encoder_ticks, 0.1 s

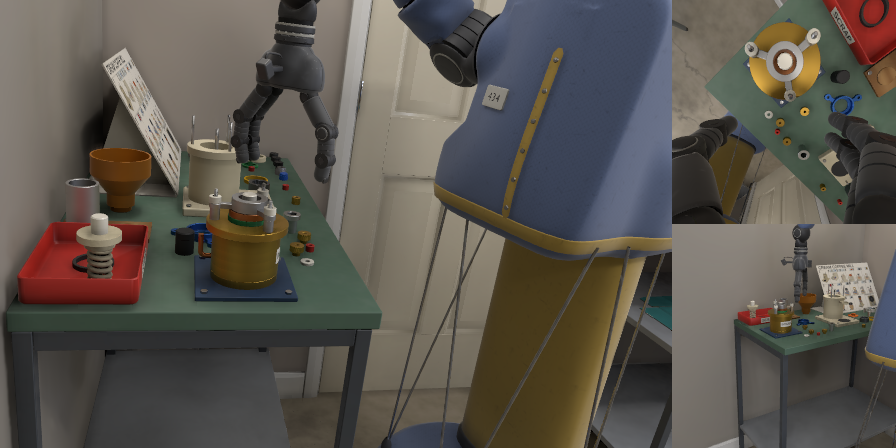R joints 135 23 -124 126 -55 25 -111, 594 -60 183, 0 0 -100, 48 -88 0, 119, tips 0 -74 177, 15 68 178, -15 68 178. Torso joints 625. Camera 1015 742 400, -53 -78 -33, -85 52 13
3581,2313,634,3477,1418,2334,785,119,0,-74,177,15,68,178,-15,68,178,625

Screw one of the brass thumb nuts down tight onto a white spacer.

3585,2317,634,3503,1419,2325,745,103,0,-67,177,15,57,178,-15,57,178,625
